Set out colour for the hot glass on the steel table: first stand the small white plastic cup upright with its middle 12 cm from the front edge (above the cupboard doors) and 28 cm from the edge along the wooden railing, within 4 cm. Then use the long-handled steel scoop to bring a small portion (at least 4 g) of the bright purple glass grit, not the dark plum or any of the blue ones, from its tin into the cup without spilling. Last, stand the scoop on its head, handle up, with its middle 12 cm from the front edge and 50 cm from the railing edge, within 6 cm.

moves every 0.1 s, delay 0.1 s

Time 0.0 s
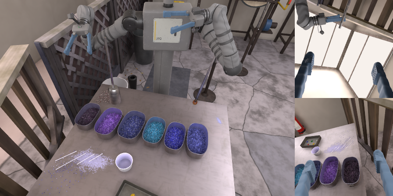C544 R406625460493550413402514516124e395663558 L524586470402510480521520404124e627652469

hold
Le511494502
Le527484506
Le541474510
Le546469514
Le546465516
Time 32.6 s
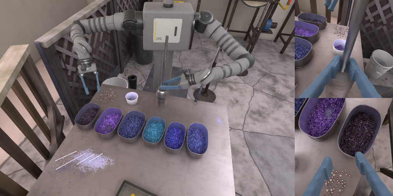C544 R418685449513591461405500469050e382629552 L523677454414546521523499597012e650648482

L508520498
L503513500
L501507500
L500503500
hold
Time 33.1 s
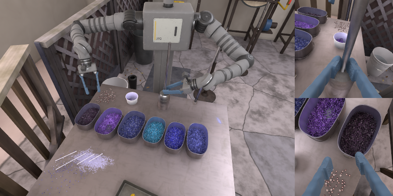C544 R418685449513591461405500469050e382629552 L526684453414546521523499597012e652651486

hold
hold
L500501500500500500537
hold
hold
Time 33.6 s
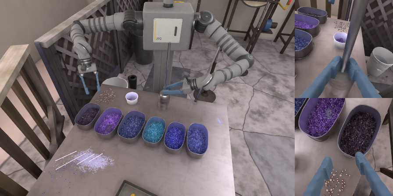C544 R418685449513591461405500469050e382629552 L526684453414546522524499597012e652651485

hold
hold
L500500500
L501500500
L505498499
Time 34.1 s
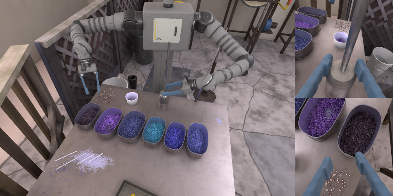C544 R418685449513591461405500469050e382629552 L526684453414546521523499597050e652651486

L510494497
L518488495
L526482493500500500540
L534475492
L537470490
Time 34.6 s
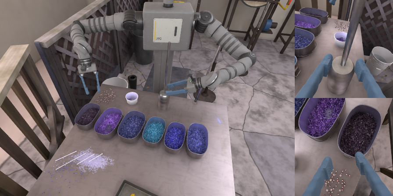C544 R418685449513591461405500469050e382629552 L533680451414546521523499597050e655649487

L537467490
L533469491
L525476494
L517484496
L509492498
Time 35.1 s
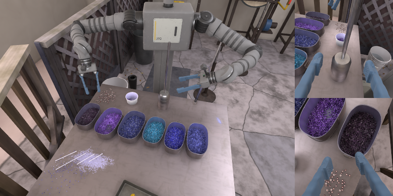C544 R418685449513591461405500469050e382629552 L548667448414546521523499597090e664640493

hold
hold
hold
hold
hold
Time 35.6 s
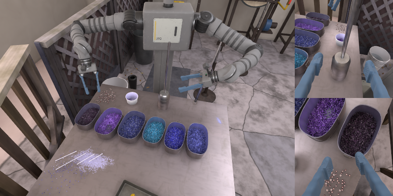C544 R418685449513591461405500469050e382629552 L549666447414546521523498597090e664639493

hold
hold
hold
hold
hold
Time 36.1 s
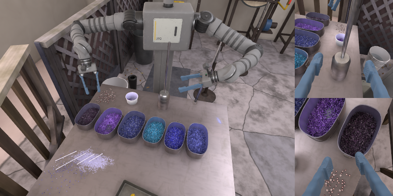C544 R418685449513591461405500469050e382629552 L549666447414546521523498597090e664639493

hold
hold
hold
hold
hold
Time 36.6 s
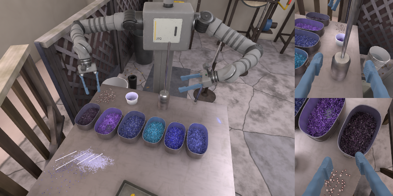C544 R418685449513591461405500469050e382629552 L549666447414546521523498597090e664639493

done
